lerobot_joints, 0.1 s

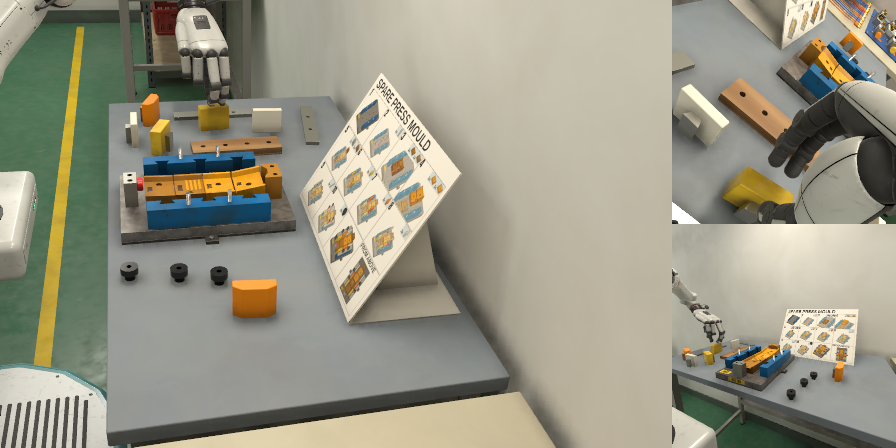R joints -48 49 54 -75 127 84, 575 387 88, 0 -3 -100, 16 -99 3, 37, tips 21 37 177, 33 96 178, 9 96 178, -14 57 94, -30 55 85. Torso joints 468. Base. Camera 409 -1281 750, 24 82 -52, 97 -25 6
{"j1.pos": -47.9, "j2.pos": 49.2, "j3.pos": 53.8, "j4.pos": -75.3, "j5.pos": 127.4, "j6.pos": 83.6, "grip.pos": 27, "thumb_x.pos": 21.3, "thumb_y.pos": 37.0, "thumb_z.pos": 176.7, "index_x.pos": 33.3, "index_y.pos": 95.9, "index_z.pos": 178.2, "middle_x.pos": 8.9, "middle_y.pos": 95.6, "middle_z.pos": 178.0, "ring_x.pos": -13.7, "ring_y.pos": 56.8, "ring_z.pos": 93.7, "little_x.pos": -30.3, "little_y.pos": 55.4, "little_z.pos": 85.0, "t1.pos": 468.4, "forward.pos": 0.0, "left.pos": 0.0, "turn_left.pos": 0.0}

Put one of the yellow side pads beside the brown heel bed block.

{"j1.pos": -47.8, "j2.pos": 49.4, "j3.pos": 54.5, "j4.pos": -74.4, "j5.pos": 126.1, "j6.pos": 84.8, "grip.pos": 27, "thumb_x.pos": 21.5, "thumb_y.pos": 36.8, "thumb_z.pos": 176.7, "index_x.pos": 33.3, "index_y.pos": 95.8, "index_z.pos": 178.2, "middle_x.pos": 8.9, "middle_y.pos": 94.9, "middle_z.pos": 177.7, "ring_x.pos": -13.7, "ring_y.pos": 56.8, "ring_z.pos": 93.8, "little_x.pos": -30.0, "little_y.pos": 55.5, "little_z.pos": 85.1, "t1.pos": 468.4, "forward.pos": 0.1, "left.pos": 0.1, "turn_left.pos": 0.0}
